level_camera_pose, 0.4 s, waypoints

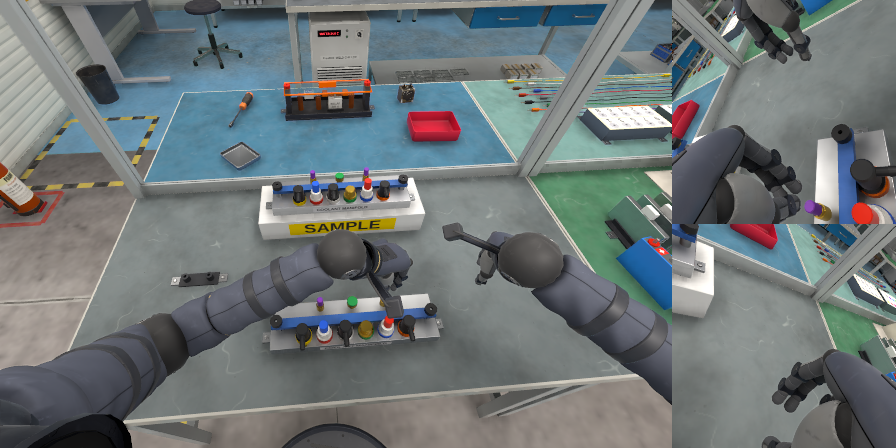R 295 543 318, 0 100 0, 50 0 87, 30, tips 15 24 124, 23 69 125, 6 70 125, -10 40 66, -21 39 60. L 108 575 303, 3 100 2, -82 3 -57, 0, tips 16 -41 125, 24 -54 126, 6 -52 125, -10 -42 59, -21 -40 53. Base. Camera 694, 0 78 63, 100 0 0
R574636329500600500550500587030t500500500i500500500m500500500r500500500l500500500 L527644326503600502418503443000t500500500i500500500m500500500r500500500l500500500 B500500500

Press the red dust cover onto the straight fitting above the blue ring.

Ri500501500r500500499l500500499 L515630324502600501418502443045t499524500i500477500m500475499r500503506l500501506
